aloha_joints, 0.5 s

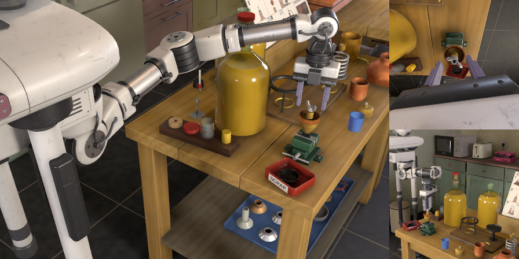R joints -13 99 81 65 -95 -102 104, 832 -216 177, -1 0 -100, 39 -92 0, 56. Torso joints 483. Base. Camera -134 -722 802, 59 58 -56, 70 -72 -1
[-0.222, 1.730, 1.420, 1.126, -1.657, -1.777, 1.816, 0.51, 0.483, 0.000, 0.000, 0.000]

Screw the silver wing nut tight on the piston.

[-0.327, 1.730, 1.406, 1.344, -1.693, -1.772, 1.480, 0.51, 0.483, 0.000, 0.000, 0.000]
